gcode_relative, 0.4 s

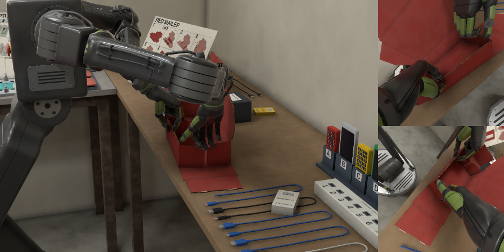R 406 -137 867, 4 -33 -94, 0 95 -33, 0, tips 64 96 79, 22 79 104, 5 84 111, -13 78 106, -32 68 91. L 360 85 860, 2 -1 -100, -98 21 -2, 0, tips 17 -44 121, 20 -57 124, 5 -55 123, -10 -43 56, -22 -42 51. Base. Camera -49 -1480 1471, 27 90 -35, 96 -29 -1

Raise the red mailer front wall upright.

T1 G91 G1 X-0.2 Y0.1 Z-2.4
T1 M100 (index) 0.7 0.9 0.4
T1 M100 (middle) -0.9 0.0 -0.3
T1 M100 (ring) -0.2 1.0 -0.6
T2 G91 G1 X0.0 Y0.0 Z0.0 A0.0 B0.0 C0.0 S10.0
T2 M100 (thumb) 0.7 24.8 8.4
T2 M100 (index) 0.9 -17.4 4.8
T2 M100 (middle) 0.1 -15.4 4.9
T2 M100 (ring) 0.1 0.6 1.0
T2 M100 (little) -0.2 0.9 1.4
